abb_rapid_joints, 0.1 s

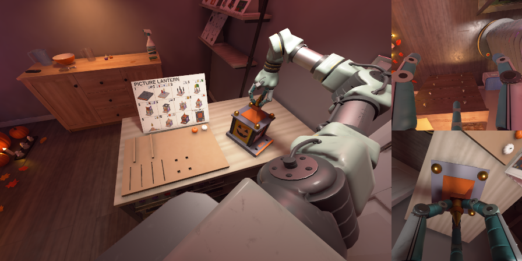R joints 49 94 -41 86 -131 123 154, 323 -645 251, 0 0 -100, 92 -39 0, 22, tips 0 -19 146, 17 10 146, -17 9 146. L joints 54 94 -39 116 -127 129 -113, 308 502 277, 0 0 -100, 0 -100 0, 142, tips 0 82 147, 71 -41 147, -71 -41 147. Torso joints 400. Base. Head -40 46. Camera 84 -53 636, 53 -45 -72, -65 -76 0
T_ROB_R: MoveAbsJ [49.3,93.8,-40.6,86.0,-130.6,122.5,154.0], vmax, fine, tool0;
T_ROB_R: g_MoveTo 22.3;
T_ROB_R: Set_thumb [0.0,-18.8,146.3];
T_ROB_R: Set_index [16.5,10.0,146.5];
T_ROB_R: Set_middle [-17.1,9.1,146.2];
T_ROB_L: MoveAbsJ [54.1,94.5,-38.9,115.6,-126.9,128.6,-112.7], vmax, fine, tool0;
T_ROB_L: g_MoveTo 142.1;
T_ROB_L: Set_thumb [0.0,82.0,146.6];
T_ROB_L: Set_index [71.1,-41.0,146.5];
T_ROB_L: Set_middle [-71.1,-41.0,146.5];
Set_torso [400.0];
Set_base [0.0,0.0,0.0];
Set_head [-40.2,45.8];

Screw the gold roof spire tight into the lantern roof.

T_ROB_R: MoveAbsJ [49.4,93.7,-40.6,85.9,-130.8,122.7,122.4], vmax, fine, tool0;
T_ROB_R: g_MoveTo 26.7;
T_ROB_R: Set_thumb [0.0,-21.8,146.3];
T_ROB_R: Set_index [19.5,11.0,146.5];
T_ROB_R: Set_middle [-19.1,11.1,146.2];
T_ROB_L: MoveAbsJ [54.1,94.4,-38.8,115.6,-127.0,128.8,-112.9], vmax, fine, tool0;
Set_base [0.1,0.0,0.0];
